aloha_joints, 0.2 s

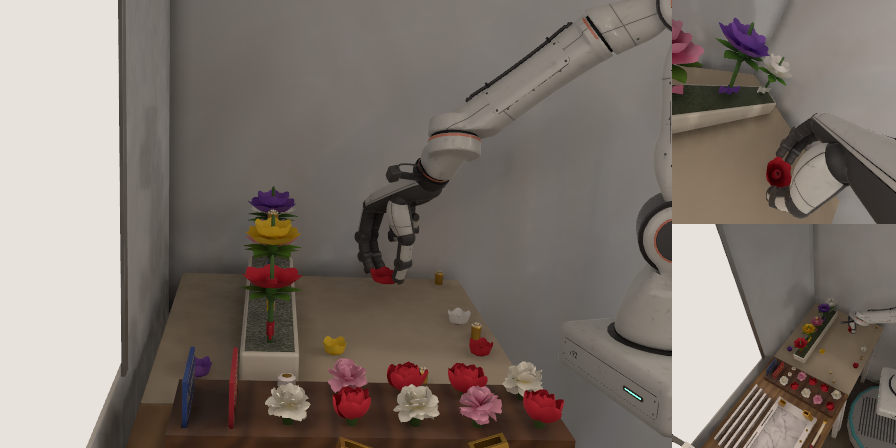R joints 34 -2 133 -61 34 73, 417 -329 77, 0 -1 -100, 27 -96 1, 50, tips 22 30 177, 34 101 178, 9 101 179, -14 58 88, -31 57 79. Torso joints 430. Base. Camera 1030 1157 553, -32 -92 -24, -95 31 5
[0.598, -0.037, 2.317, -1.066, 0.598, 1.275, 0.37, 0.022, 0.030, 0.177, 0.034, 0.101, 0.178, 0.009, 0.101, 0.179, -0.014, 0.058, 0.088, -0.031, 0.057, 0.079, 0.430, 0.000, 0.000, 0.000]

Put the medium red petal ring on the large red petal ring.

[0.540, -0.095, 2.267, -0.912, 0.643, 1.039, 0.26, 0.021, 0.035, 0.176, 0.034, 0.099, 0.178, 0.009, 0.098, 0.178, -0.014, 0.059, 0.086, -0.030, 0.057, 0.078, 0.430, 0.000, 0.000, 0.000]
